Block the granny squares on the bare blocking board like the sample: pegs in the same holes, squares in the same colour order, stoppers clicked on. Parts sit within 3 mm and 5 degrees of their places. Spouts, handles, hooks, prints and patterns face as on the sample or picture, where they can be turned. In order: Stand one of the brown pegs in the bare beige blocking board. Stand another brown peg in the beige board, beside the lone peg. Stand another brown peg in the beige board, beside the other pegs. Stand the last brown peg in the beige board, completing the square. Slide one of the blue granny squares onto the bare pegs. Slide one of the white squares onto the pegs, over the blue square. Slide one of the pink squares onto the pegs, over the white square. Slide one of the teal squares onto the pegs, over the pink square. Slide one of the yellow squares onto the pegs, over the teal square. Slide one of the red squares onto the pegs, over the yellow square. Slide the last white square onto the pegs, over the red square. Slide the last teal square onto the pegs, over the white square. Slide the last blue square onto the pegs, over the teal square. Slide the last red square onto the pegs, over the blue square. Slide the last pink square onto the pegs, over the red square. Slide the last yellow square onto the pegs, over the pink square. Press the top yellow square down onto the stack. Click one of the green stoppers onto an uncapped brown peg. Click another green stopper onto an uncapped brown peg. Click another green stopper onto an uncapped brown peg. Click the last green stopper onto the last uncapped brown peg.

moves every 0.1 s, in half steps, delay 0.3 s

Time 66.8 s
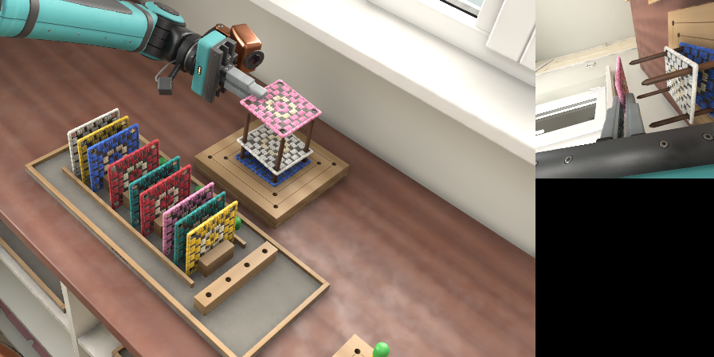C544 R516659461583511445492599507005

R500510500500502500500
R502524499
R502532499
R500536497
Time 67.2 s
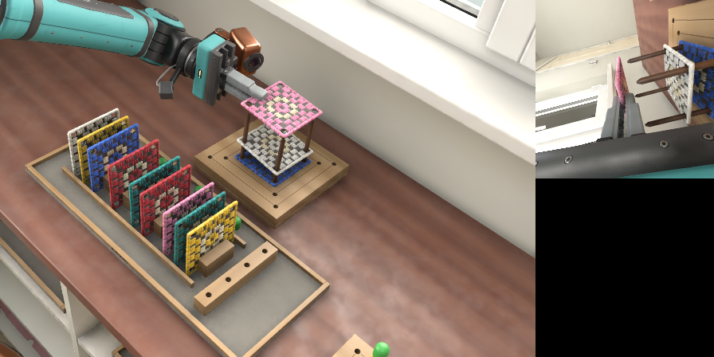C544 R517659461583509446493600506005

R497544497
R496560498503500503500
R497572500505500503500
R497574500505500503500
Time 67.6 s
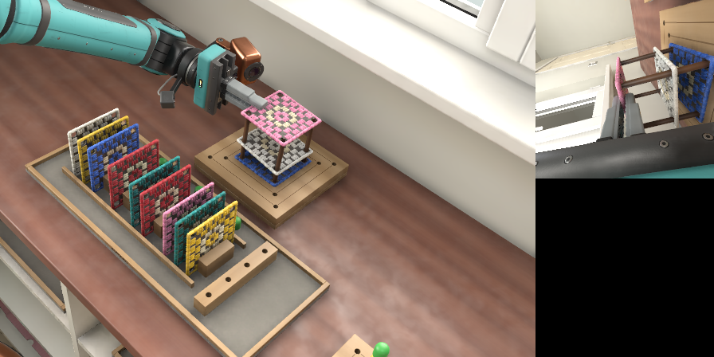C544 R517665461583508445494600505005

R497564500
R497548500503500503528
R497530500
hold
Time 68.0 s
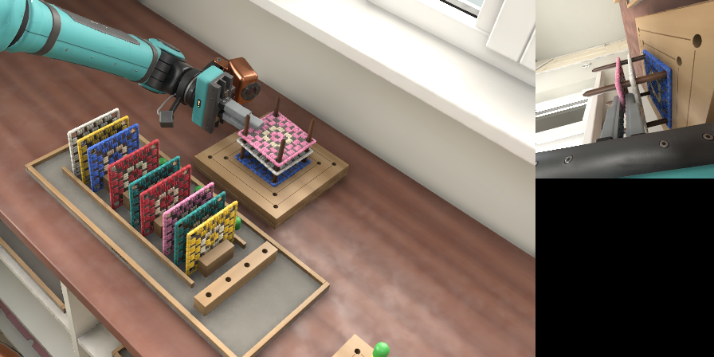C544 R517677461583510445493600506005

hold
hold
hold
hold
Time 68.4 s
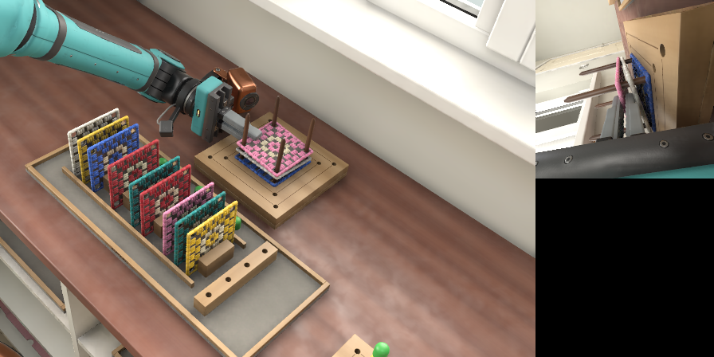C544 R516682462583510445492599506005

hold
hold
hold
R500500500
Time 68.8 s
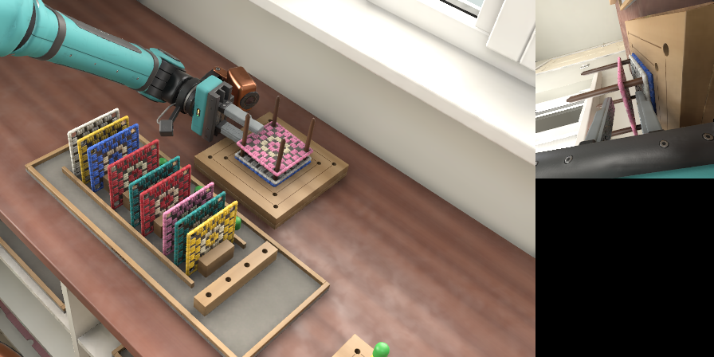C544 R517681461583509445493600506031

R497494503
R488490510
R475486520
R467476527
R466468528504500502483
R474458522507500505500
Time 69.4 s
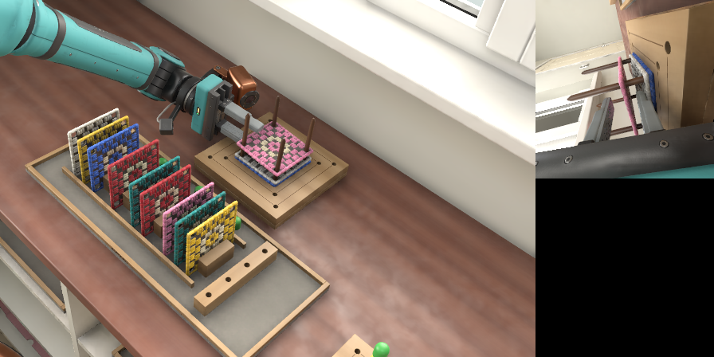C544 R516681462583510445492599506033

R482448513511500512500
R490434504518500519500
R492422500524500527500
R486422494528500531500
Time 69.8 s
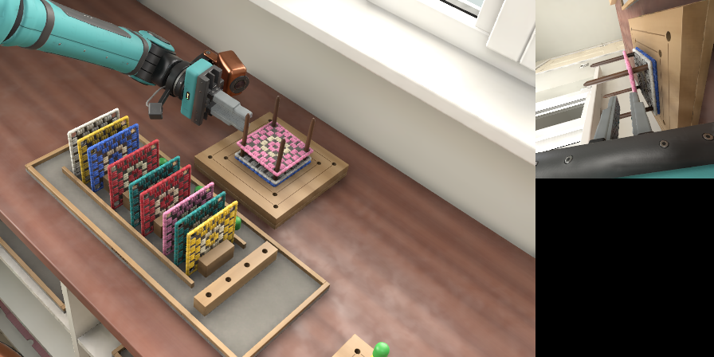C544 R511676467583513445491599509016

R479428486530500533500
R469440474532500533500
R461452462532500533500
R454460455532500533500
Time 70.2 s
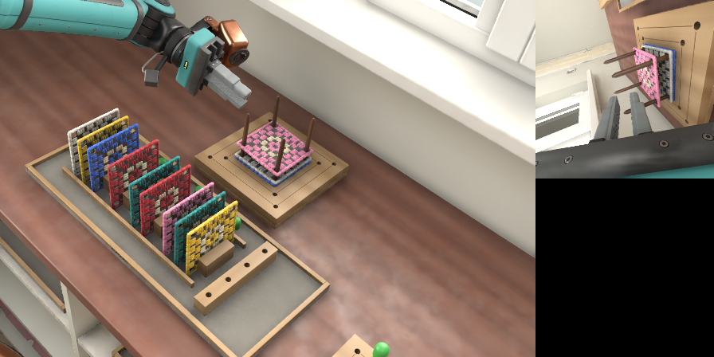C544 R509664468579531448476595521016

R450468451531500534500
R451476450531500534500
R453486446531500534500
R456498443531500534500
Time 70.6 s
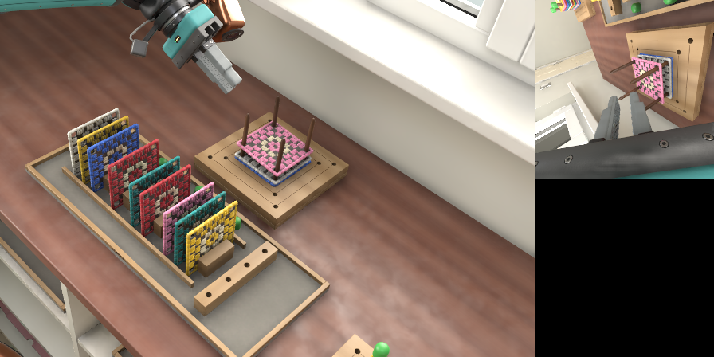C544 R503655462570556456458582538016

R457508442530500532500
R460516442530500532500
R462522440531500534500
R463524439531500534500
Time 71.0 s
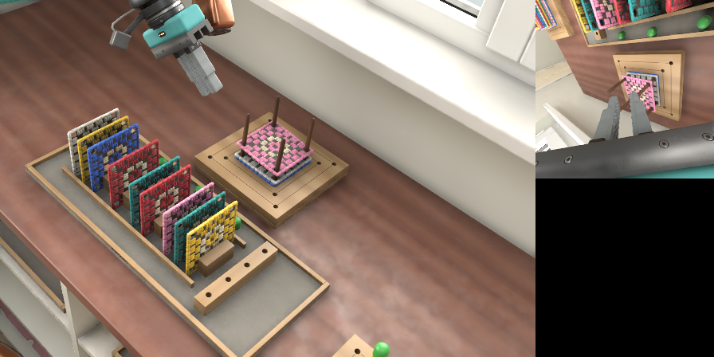C544 R494652453556577469443563552016

R462524437531500534500
R460526436531500534500
R458526436530500533500
R451532434527500530500
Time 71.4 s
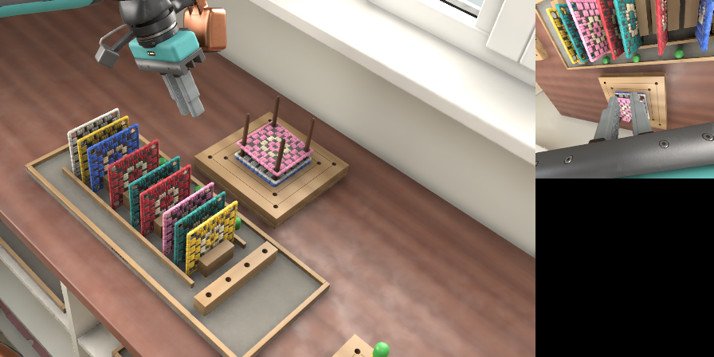C544 R488656442539591485432539562016

R446538435523500525500
R450536445516500518500
R461528460511500512500
R476516476
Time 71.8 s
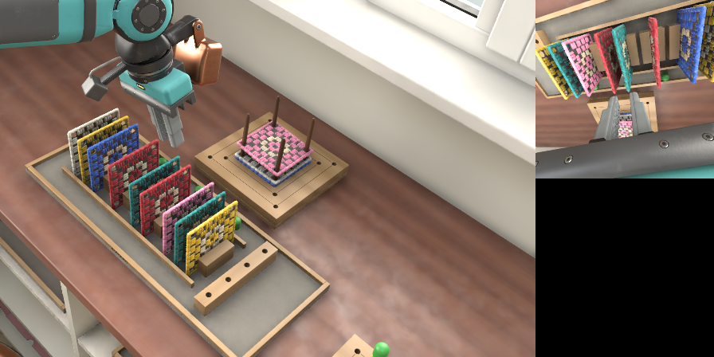C544 R480661431520598503427513567016

R488508490503500503500
R496500496
hold
hold
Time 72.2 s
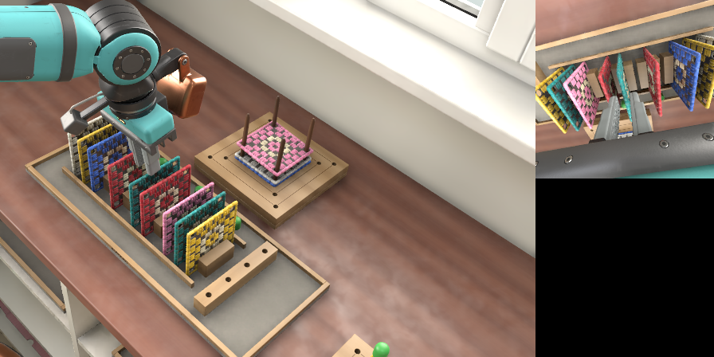C544 R473667423511599511426501567016

R501514501
R506530503
R506540503
R504536502500502500500
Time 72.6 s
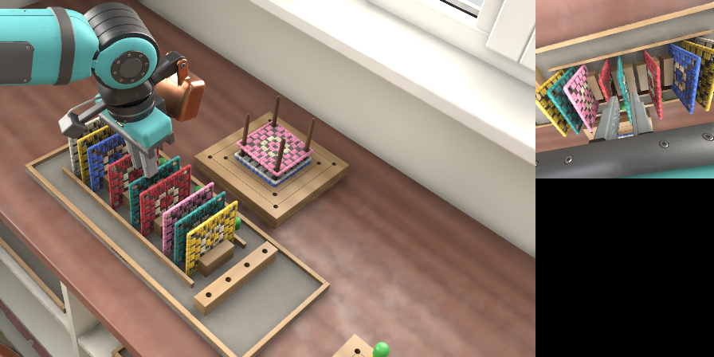C544 R473668422511599511426500567016

R501522501
hold
hold
R499500499
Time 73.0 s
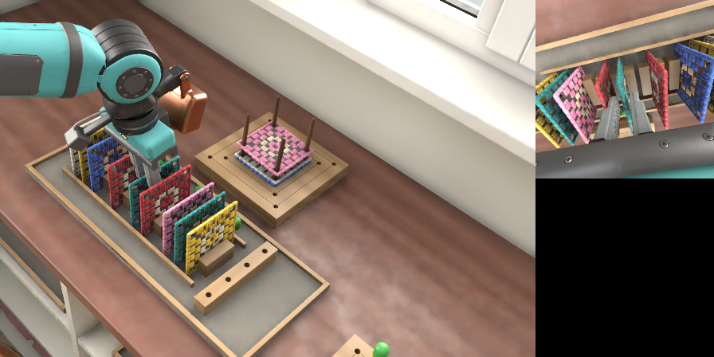C544 R474674423511599511426500568016

R499500499500500500484
hold
hold
hold
hold
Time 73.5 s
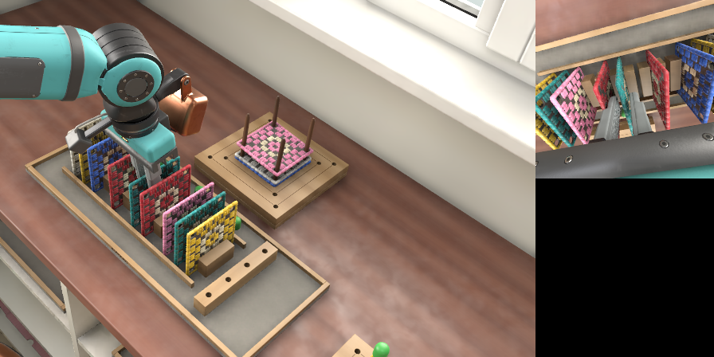C544 R474675423511599511427500568015

hold
R499480499
R499458499
R499430499
R499408499
R499390499
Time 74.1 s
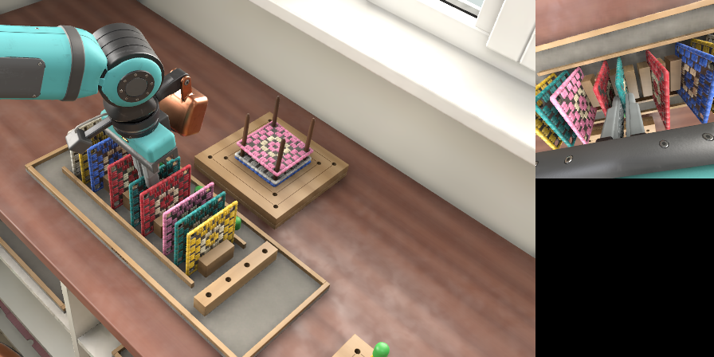C544 R474675423511599511427500568005

R500382500
R503398503497500497500
R510420507493500493500
R522450518488500487500
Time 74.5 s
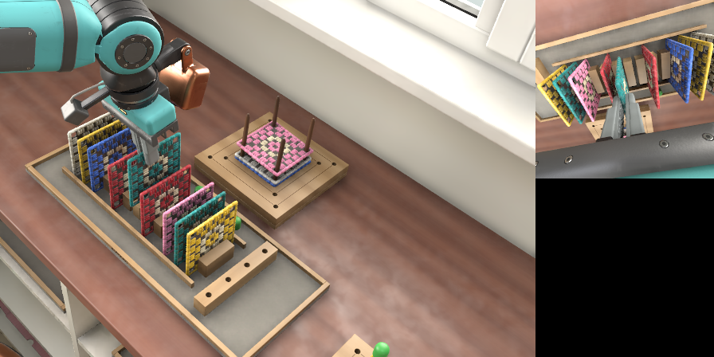C544 R474660423511599511427500568005

R531468528481500479500
R544480538476498474500
R551484543471498469500
R552488545469500466500
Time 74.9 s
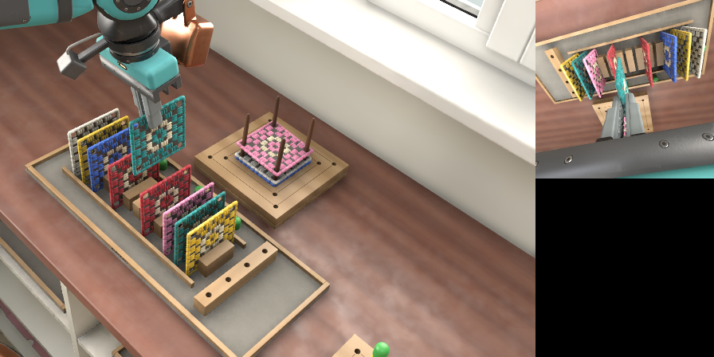C544 R476645425515599508427506568005

R553492546470500465500
R553496546470500465500
R553500546470500465500
R553502546468500465500
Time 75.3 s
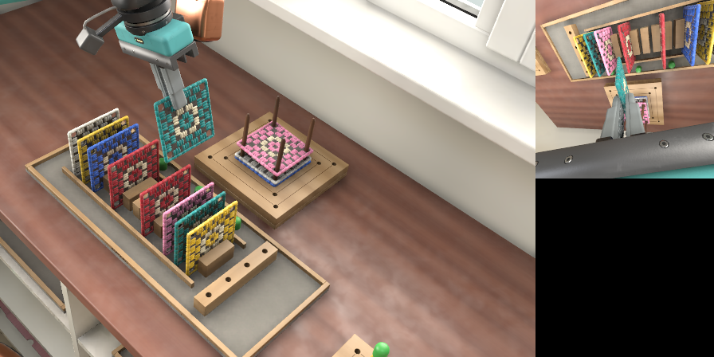C544 R484642432531595491429529564005

R555502547467498465500
R552504547469498466500
R550506546470500465500
R546512542471500465500
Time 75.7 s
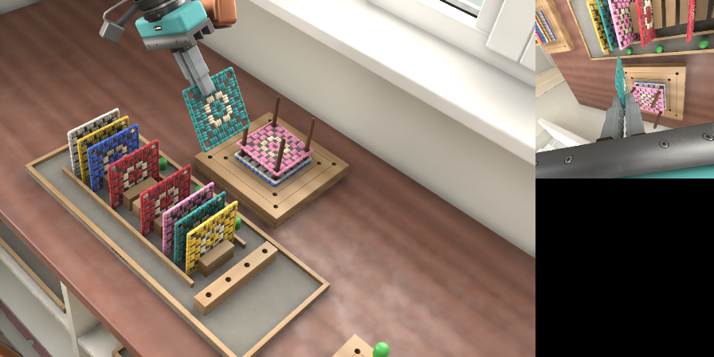C544 R494642441550582474439555557005

R544520539468500465500
R540528534467500465500
R535536533469500466500
R533542530469498466500
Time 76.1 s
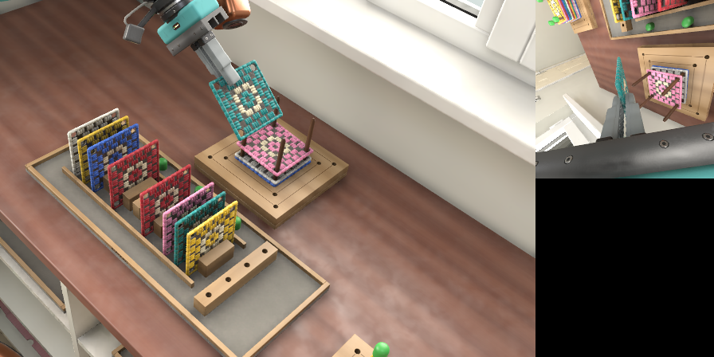C544 R504643449566564460453576544005

R530544530469498466500
R529546525469500466500
R526542525472500469500
R520534519477500475500
